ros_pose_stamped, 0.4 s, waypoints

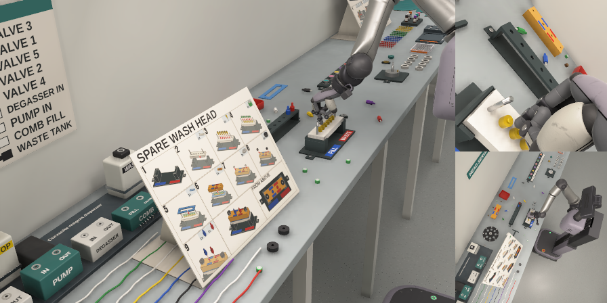R 422 59 85, 0 0 -100, 100 1 0, 0, tips 18 37 68, 15 39 104, 5 37 62, -8 33 56. Base. Camera -110 1369 711, 49 -74 -45, -85 -53 -5
pose: {position: {x: 0.4223, y: 0.0592, z: 0.0853}, orientation: {x: 0.703, y: 0.711, z: 0.000, w: 0.000}}
gripper: {position: 0.0000}
thumb: {thumb_x: 0.0179, thumb_y: 0.0368, thumb_z: 0.0678}
index: {index_x: 0.0147, index_y: 0.0386, index_z: 0.1041}
middle: {middle_x: 0.0052, middle_y: 0.0367, middle_z: 0.0622}
ring: {ring_x: -0.0082, ring_y: 0.0334, ring_z: 0.0559}
base: {forward: 0.0000, left: 0.0000, turn_left: 0.000}

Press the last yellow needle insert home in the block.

pose: {position: {x: 0.4222, y: 0.0661, z: 0.0684}, orientation: {x: 0.703, y: 0.711, z: 0.001, w: 0.001}}
thumb: {thumb_x: 0.0186, thumb_y: 0.0370, thumb_z: 0.0677}
index: {index_x: 0.0140, index_y: 0.0398, index_z: 0.1047}
middle: {middle_x: 0.0051, middle_y: 0.0362, middle_z: 0.0621}
ring: {ring_x: -0.0084, ring_y: 0.0327, ring_z: 0.0560}
base: {forward: -0.0001, left: 0.0000, turn_left: 0.000}
